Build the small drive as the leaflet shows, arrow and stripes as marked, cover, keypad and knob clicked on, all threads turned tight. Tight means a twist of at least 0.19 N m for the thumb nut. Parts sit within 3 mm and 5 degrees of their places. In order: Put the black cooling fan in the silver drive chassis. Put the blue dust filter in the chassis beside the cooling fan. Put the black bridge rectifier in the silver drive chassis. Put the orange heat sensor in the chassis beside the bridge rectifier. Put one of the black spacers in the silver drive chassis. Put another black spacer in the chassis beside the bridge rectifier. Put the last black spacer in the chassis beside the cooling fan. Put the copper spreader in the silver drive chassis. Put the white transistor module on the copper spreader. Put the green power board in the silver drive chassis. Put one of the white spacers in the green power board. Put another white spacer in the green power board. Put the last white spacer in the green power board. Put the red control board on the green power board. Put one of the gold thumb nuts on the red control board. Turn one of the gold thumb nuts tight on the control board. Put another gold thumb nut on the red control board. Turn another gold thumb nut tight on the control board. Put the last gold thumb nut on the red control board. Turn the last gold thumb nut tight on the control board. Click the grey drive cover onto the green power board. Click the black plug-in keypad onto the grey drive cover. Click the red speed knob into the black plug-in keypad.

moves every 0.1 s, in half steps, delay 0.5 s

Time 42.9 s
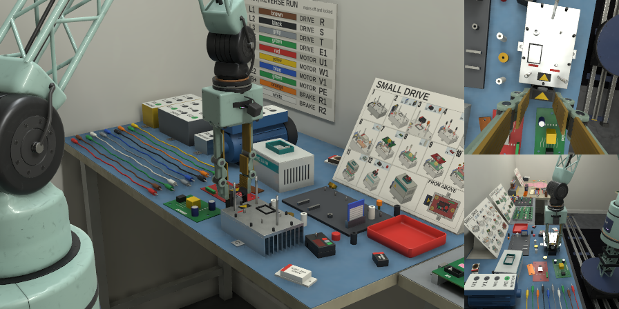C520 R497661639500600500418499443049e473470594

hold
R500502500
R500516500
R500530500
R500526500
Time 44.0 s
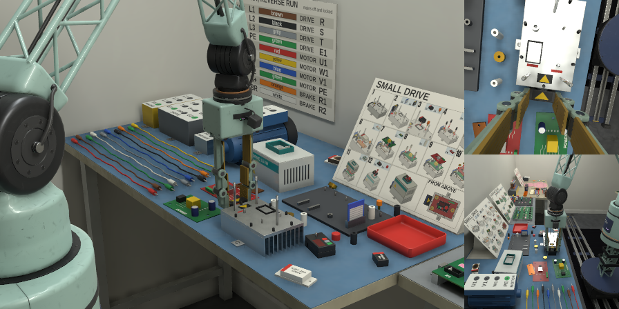C520 R497668639500600500418499443049e475476598

hold
R502478499
R504440499
R517410496
R536402494
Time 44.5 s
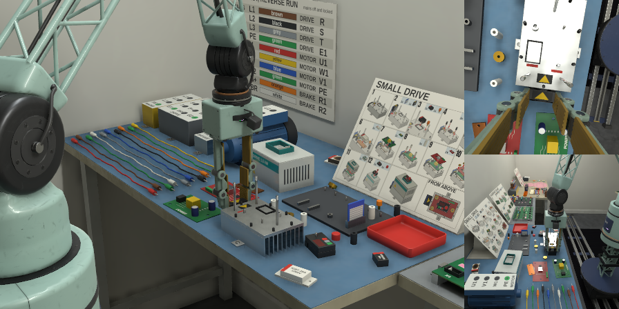C520 R497669639500600500418500443056e475476599

R564416489498500501510
R588432485
R607458482
R617480479
R622496478499502498500
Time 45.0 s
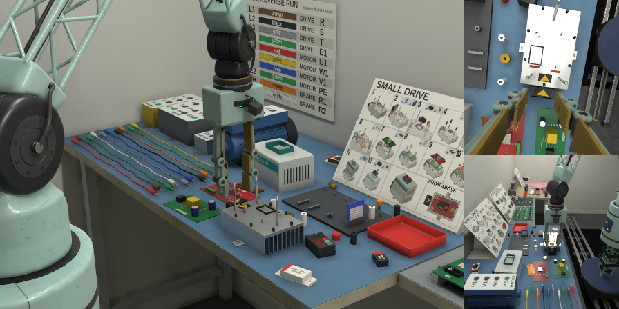C520 R499657639500600501418501443056e473468592

R623502477
R623504477
R623508477
R613528480
R597562483
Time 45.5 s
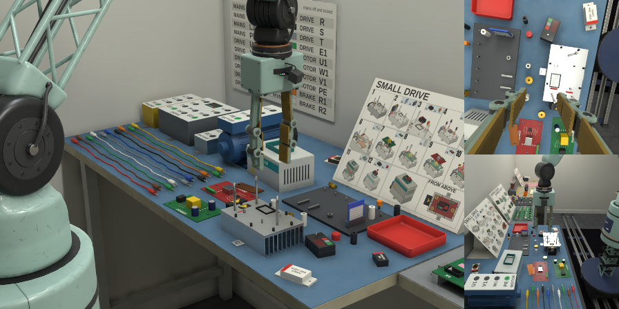C520 R526641634499600500418499443066e486463578

R572578487
R548566492
R526538494
R512518498
hold
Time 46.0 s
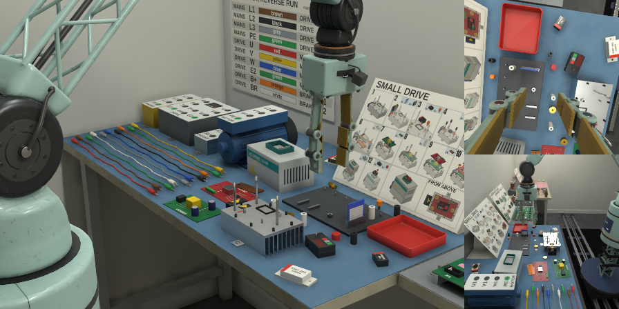C520 R555643629498600500417498444066e501471574

hold
hold
R497514500
R494528499
R496536501
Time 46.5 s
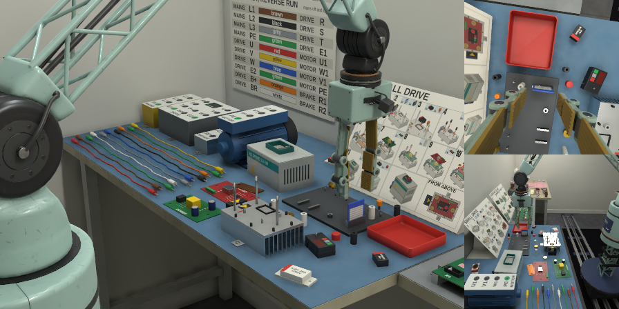C520 R567657627499600500417499444066e512482576

R498532501
R500520500
R502510499
hold
R500502500
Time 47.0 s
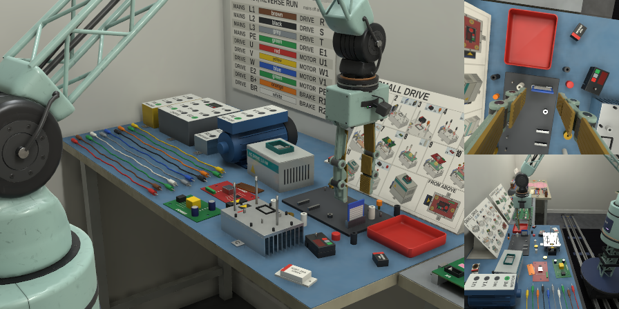C520 R566660627500600500417500444066e512483577

hold
R500500500500498500480
R500500500
hold
hold
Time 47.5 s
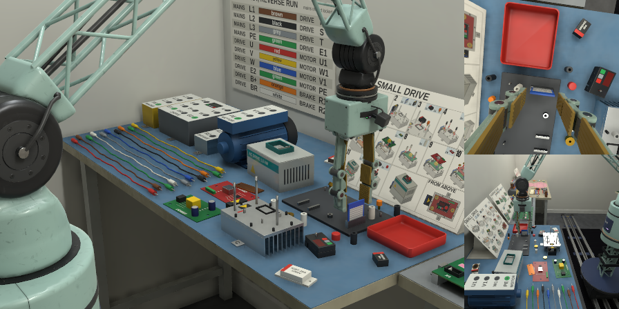C520 R566665627500600500417500444066e514486579

hold
hold
R500500500500500500496
hold
hold
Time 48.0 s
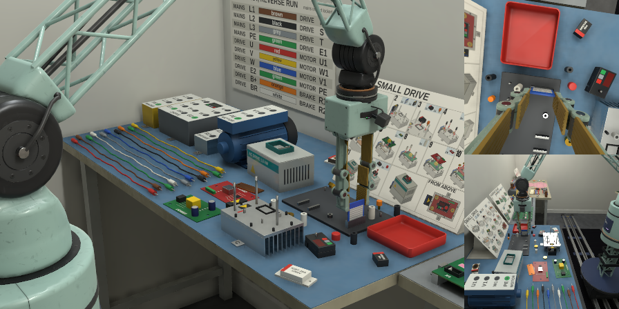C520 R566665627500600500418500443049e514486579

R500460500
R497418500
R486396501
R474406506
R450408512
R424406518
R401420524
R385440527
R376468529
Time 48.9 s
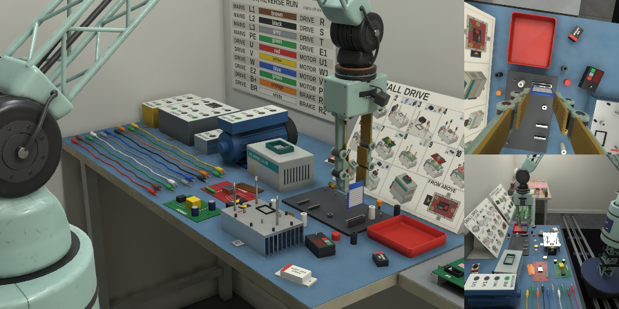C520 R565651628501600501418501443049e508477575

R373490529
R373504529
R375512527
R381540528
R391572527
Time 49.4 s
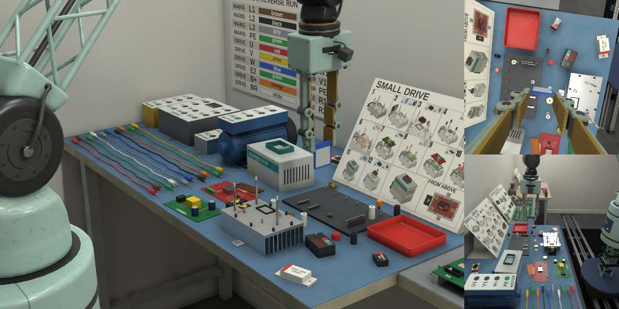C520 R540627633502600500418502443049e483457571

R412594522
R436592513
R464576506
R484554503
R496526501
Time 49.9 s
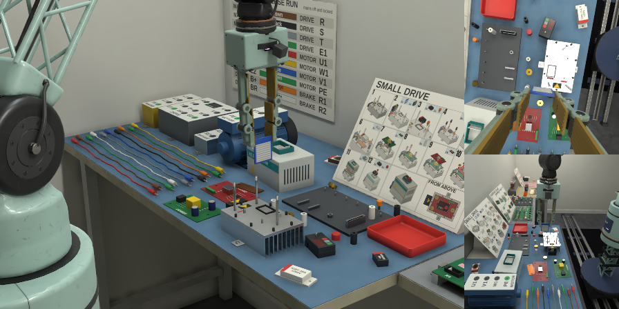C520 R510630640502600500418501443049e470454577

hold
R499500498
hold
hold
hold
